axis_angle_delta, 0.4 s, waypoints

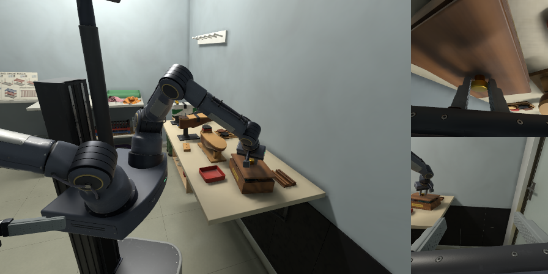R 174 -480 1091, 91 42 -7, 42 -89 16, 110. L 548 168 921, 19 57 -80, -95 31 0, 27. Base. Camera 418 -653 1358, -10 92 -38, 99 12 5

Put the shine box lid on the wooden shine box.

right position: 0.0 0.0 0.0; rotation: -0.79 -0.61 0.13 0.1
left position: 0.0 0.0 -0.3; rotation: 0.78 -0.61 0.14 0.1; gripper: 1.4
